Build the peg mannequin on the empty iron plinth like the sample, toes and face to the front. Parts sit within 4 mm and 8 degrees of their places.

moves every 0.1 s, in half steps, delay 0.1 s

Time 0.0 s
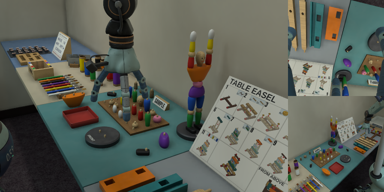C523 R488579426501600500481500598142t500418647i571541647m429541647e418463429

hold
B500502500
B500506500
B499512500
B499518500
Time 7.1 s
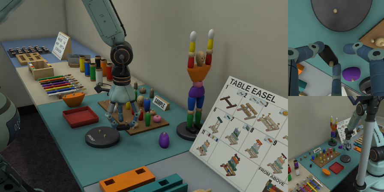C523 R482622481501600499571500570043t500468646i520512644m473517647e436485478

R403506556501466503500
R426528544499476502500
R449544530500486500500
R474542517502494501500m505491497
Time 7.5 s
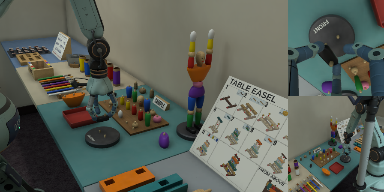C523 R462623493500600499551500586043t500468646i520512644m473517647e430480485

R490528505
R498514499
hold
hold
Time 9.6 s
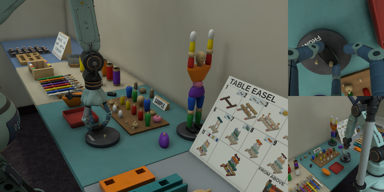C523 R457634495500600500546500589043t500468646i520512644m473517647e437487489

R500508500
R500508500
R500510500
R500508500
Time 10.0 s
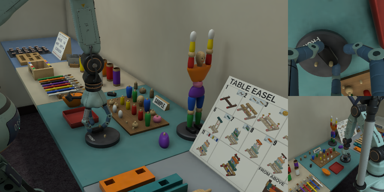C523 R457636495500600500546500589043t500468646i520512644m472517646e438489490

hold
hold
Rt500504499m504494498
Rt500501500m501498500
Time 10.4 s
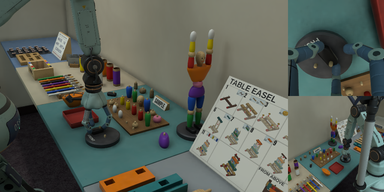C523 R457637495500600500546500589043t500468646i520512644m472517647e438489490

R500498500t500499500i501501500m499501500
Rt500497500i503502500m497502500
Rt500495500i506504501m495502500
Rt500492500i511506502m494503500
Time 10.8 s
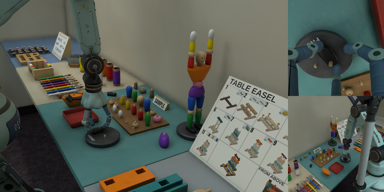C523 R457637495500600500546500589046t500466647i521512644m471518647e438489490

Rt500496500i510506502m496502500
Ri508504501m498501500
hold
R500496500
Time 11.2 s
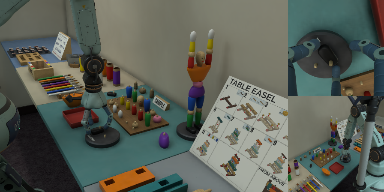C523 R457637495500600500546500589062t500460647i532518646m466520647e438489490

R500490500i501501500
R500482500
R500478500
R500476500
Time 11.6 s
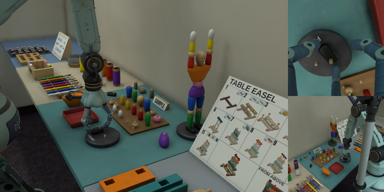C523 R457635495500600500546500589063t500460647i534519646m466520647e437487489

R500476500
hold
R500496500
hold
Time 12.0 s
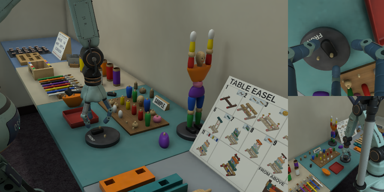C523 R457630495500600500546500589063t500460647i534520646m466520647e434484488

hold
R500480506t500493500i507504500m494503500
R502460521m493504500
R503450558m494503500
R504452595
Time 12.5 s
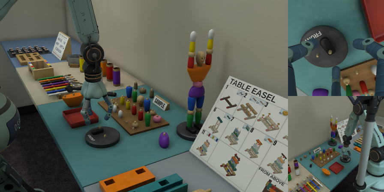C523 R457626497500600500546500589072t500455647i538522646m462522647e430481489

R505462619t500499500
R506476630500498500500
R507488632
R507496632
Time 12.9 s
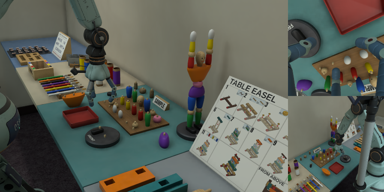C523 R458618521500600499545500589078t500453647i540523646m460523647e423478499

R506504634
R506510634
R506514634
R507518632502498501500
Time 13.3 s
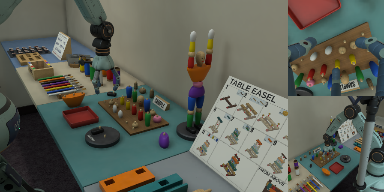C523 R460618551500600499545501589078t500453647i540523646m459523647e423486514

R508528630
R507540624
R504550600
R503556570
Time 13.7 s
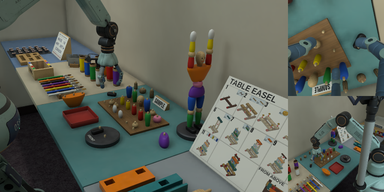C523 R462624579499600499544501590078t500453647i540523646m459523647e424501529

R503550537
R502536513
R502518501
R503506499501500498500
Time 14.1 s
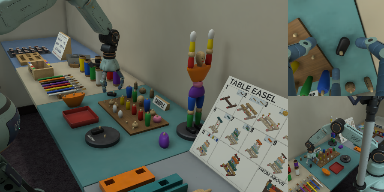C523 R462634589499600500544501590078t500453647i540523646m459523647e425513536

R501502498
hold
R500502500500498500500t500506500i495497500m505497500
R500510500500488500500t500512500i490494500m510494500
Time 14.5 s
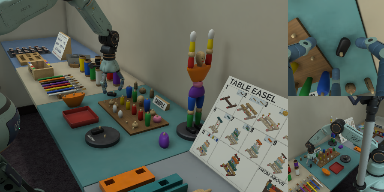C523 R462634589500600500544500590078t500453647i540523646m459523647e425513537

R499522502500478500500t500512500i490494500m510494500
R501530503500478500500t500512500i490494500m511494500
R500530500500484500500t500502499i499499500m502499499
R500524500t500505499i494496499m507496498
